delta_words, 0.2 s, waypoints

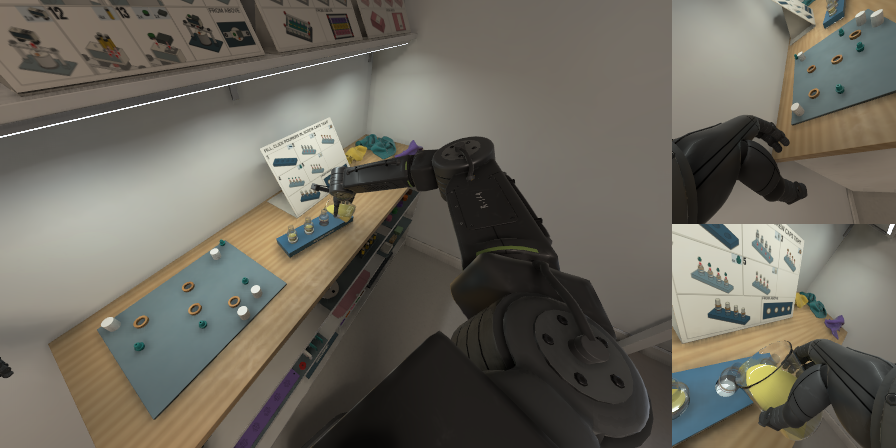R 11 508 616, -12 99 5, 27 -1 96, 62, tips 13 4 105, 18 78 106, 4 79 105, -11 79 102, -24 75 92. L -664 522 85, 0 100 0, -9 0 -100, 50, tips 13 -8 105, 20 -71 105, 5 -71 105, -8 -34 56, -18 -33 50. Base. Head -35 44. Camera 1484, 0 69 72, 100 0 0

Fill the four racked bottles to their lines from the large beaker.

R up 2 tipnear 1 tipright 2 close 15t502541491i500478499m500487499r500495500l500500500 L right 0 open 1t500500500i500500500m500500500l500500499 B500500500 E500500
